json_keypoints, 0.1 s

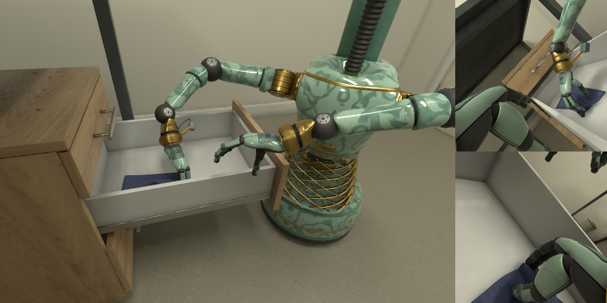R 411 -343 339, -1 -2 -100, 60 80 -2, 36, tips 13 15 105, 18 62 105, 3 65 105. L 422 -171 483, 22 -39 -89, -43 78 -45, 81, tips 13 10 103, 18 -89 104, 3 -89 105. Camera 804 -10 820, -73 -36 -59, -47 88 4
{"right": {"points": [412.6, -341.2, 459.4, 394.5, -365.8, 340.0, 428.4, -320.9, 338.9], "thumb": [12.7, 14.6, 104.7], "index": [17.7, 62.2, 105.2], "middle": [3.4, 64.7, 105.4]}, "left": {"points": [395.5, -123.5, 590.0, 400.0, -131.6, 460.2, 443.4, -210.1, 505.5], "thumb": [12.7, 10.3, 103.3], "index": [17.8, -89.0, 104.3], "middle": [3.5, -89.5, 105.3]}}

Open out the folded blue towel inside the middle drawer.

{"right": {"points": [424.2, -353.1, 474.6, 405.7, -377.0, 354.7, 440.8, -328.6, 354.5], "thumb": [12.8, 13.5, 104.7], "index": [17.7, 65.9, 105.2], "middle": [3.4, 65.4, 104.9]}, "left": {"points": [395.2, -123.2, 590.3, 399.8, -131.3, 460.5, 443.3, -209.8, 505.9]}}
